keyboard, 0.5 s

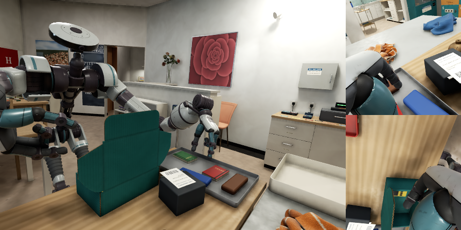R -248 154 411, 80 28 53, -42 89 16, 37, tips 22 18 153, 21 98 154, 8 54 93. L 148 305 755, -24 94 -25, -50 10 86, 60, tips 22 -3 153, 21 -113 155, 9 -54 92. Camera 1238, 1 20 98, 100 -7 0

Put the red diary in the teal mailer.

L> d65 f57 w9 q12 j9 x1
